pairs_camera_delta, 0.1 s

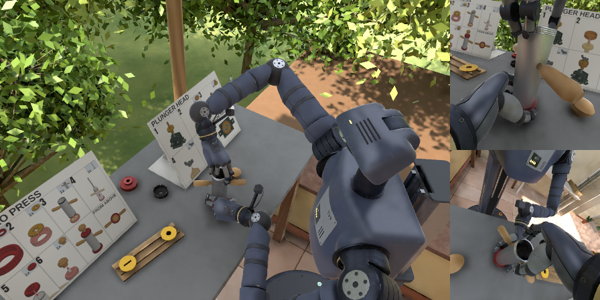R -15 77 1160, -3 71 70, 53 61 -59, 68, tips 15 5 124, 24 89 125, 6 88 126, -10 40 65, -21 39 60. L -15 183 1266, -15 -8 98, 97 17 16, 64, tips 18 -15 124, 21 -98 125, 1 -90 130, -10 -40 65, -22 -39 59. Base. Camera 1858, 3 -71 -70

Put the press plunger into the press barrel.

R: position x=+1 y=-14 z=-13 rotation rx=+0.0 ry=+0.0 rz=-0.1 grip=-1 thumb thumb_x=+0 thumb_y=-1 thumb_z=+0 index index_x=+0 index_y=+0 index_z=+0 middle middle_x=+0 middle_y=+0 middle_z=+0 ring ring_x=+0 ring_y=+0 ring_z=+0 little little_x=+0 little_y=+0 little_z=+0 | L: position x=+0 y=+1 z=+1 rotation rx=+0.3 ry=+0.3 rz=-0.4 grip=-15 thumb thumb_x=+0 thumb_y=-13 thumb_z=-1 middle middle_x=+0 middle_y=+15 middle_z=-1 ring ring_x=+0 ring_y=+0 ring_z=+1 little little_x=+0 little_y=+0 little_z=+0 | base forward=+0 left=+0 turn_left=+0.0
